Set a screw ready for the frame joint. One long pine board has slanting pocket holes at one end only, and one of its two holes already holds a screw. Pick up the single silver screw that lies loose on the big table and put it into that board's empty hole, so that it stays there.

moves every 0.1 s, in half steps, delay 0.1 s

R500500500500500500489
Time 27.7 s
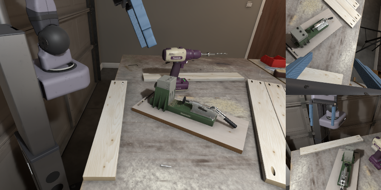C529 R504534384540590481511475404128e408468430

R502514489501502501500
R506538473502506504478
R511562458503508506500
R515576448503510506484
R514582443503510506500
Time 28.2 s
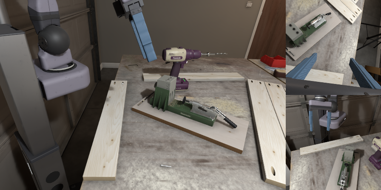C529 R507546376536591481507477403085e417467426

R514584443506510505484
R515586446507510504500
R516588447506510503483
R516586447507510501500
R516586450508510500484
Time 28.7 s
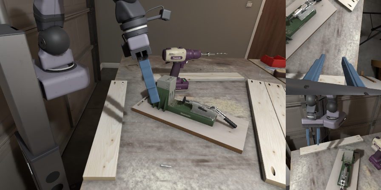C529 R511570361531594485498485401052e435470413

R516588453508508500500
R518590454510508498494
R517588458510508498500
R515584465508506497500
R514576475508504497500
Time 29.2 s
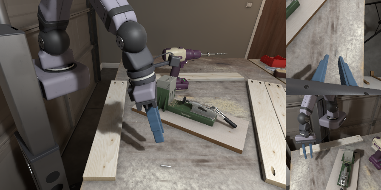C529 R516594349530595492491494401030e450481396

R512568481508504497500
R511556488508504497500
R508544494
R506526497
R503510500
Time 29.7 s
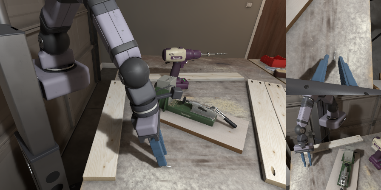C529 R519608345532595497489500401030e457490387

hold
hold
R501506499500500500494
R504514496500500500489
R504518496
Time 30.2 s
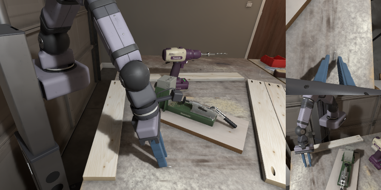C529 R519610345532595497489500401019e457491386

R506516497
R503512500
R503510500
hold
R500502500
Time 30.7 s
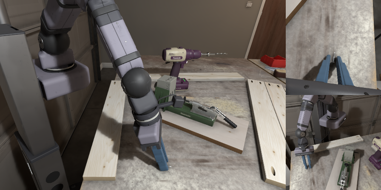C529 R520613345532595496489500401019e459493385

R500502500500500500481
hold
hold
hold
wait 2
R494480519497494500500
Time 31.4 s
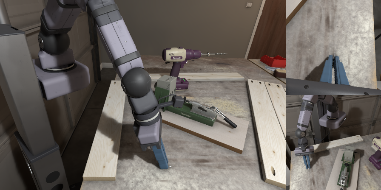C529 R520613345532595496489500401007e459493385

R488458543496484502500
R481454572493474505500
R473464592490466508500
R471472600489462509500
R468480606492462509500
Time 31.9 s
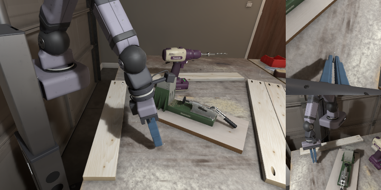C529 R514603365529596496514492401007e452480399

R467484608495460509500
R467486608495460509500
R466490605495462509500
R465492606495462509500
R465494606495460509500
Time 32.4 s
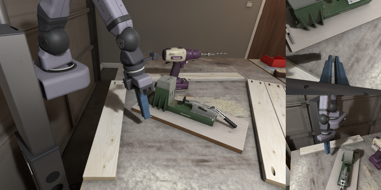C529 R505600394522598499550488414007e444472414

R464496608498460509500
R462496606498460509500
R461496605498460509500
R459498607500460508500
R458500608500460508500
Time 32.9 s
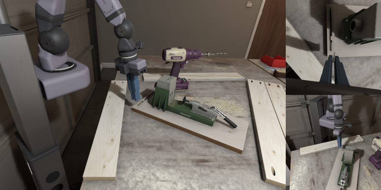C529 R494599423515599501579489440007e436469424

R457502607500460508500
R455504605502460507500
R452504605503460508500
R449504603503460508500
R448506599505462507500
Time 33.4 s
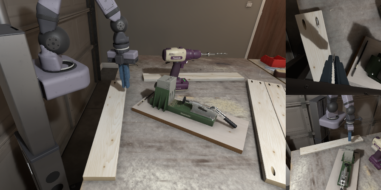C529 R481600452507600504597494475007e433469431

R446508592506464508500
R450508579506468508500
R456508566505474507500
R463508550503484503500
R470506535
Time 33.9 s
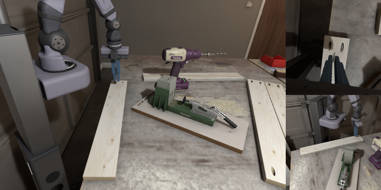C529 R467602471501600508600499501007e433470437

R482502519
R496500507501500501500
hold
hold
R500510500501498501500
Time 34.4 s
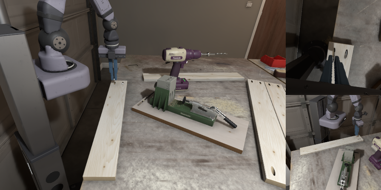C529 R465602473500600509600500502007e433470438

R500520500500494503500
R501524501500494503500
R500522506499496501500
R499518507500498500500
R499514507
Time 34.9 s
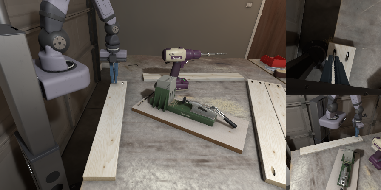C529 R465608474498600508600502506007e438472442

R499510507
R499506507
hold
hold
hold
